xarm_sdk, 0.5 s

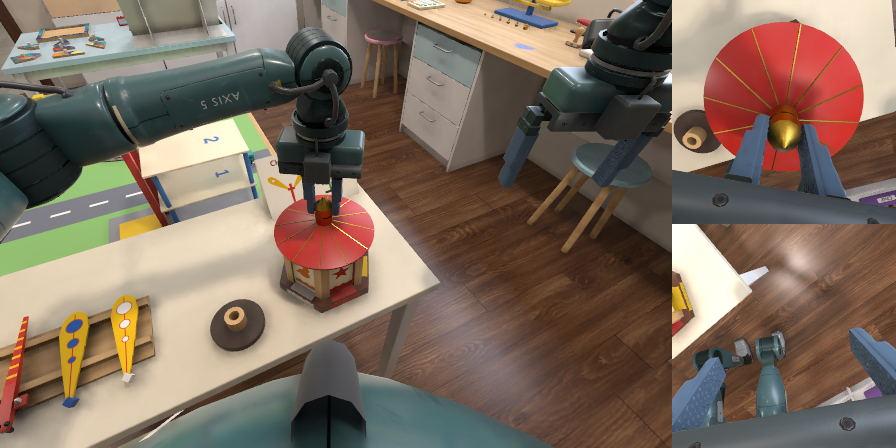R 419 -278 1013, 0 1 -100, 0 -100 -1, 110. L 473 12 916, -1 0 -100, -13 -99 0, 27. Base. Camera 109 -1 1260, 68 -1 -73, -2 -100 0
right.set_servo_cartesian([418.9, -278.0, 1013.4, -179.5, -0.2, 0.0])
right.set_gripper_position(850)
left.set_servo_cartesian([473.0, 12.0, 915.9, 179.8, 0.5, -7.2])
left.set_gripper_position(209)
base.move(0.0, 0.0, 0.0)

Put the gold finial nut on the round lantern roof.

right.set_servo_cartesian([419.1, -277.8, 1013.4, -179.5, -0.2, 0.0])
left.set_servo_cartesian([473.1, 12.4, 913.7, 179.5, 0.0, -72.8])
left.set_gripper_position(149)
base.move(0.1, 0.0, 0.0)
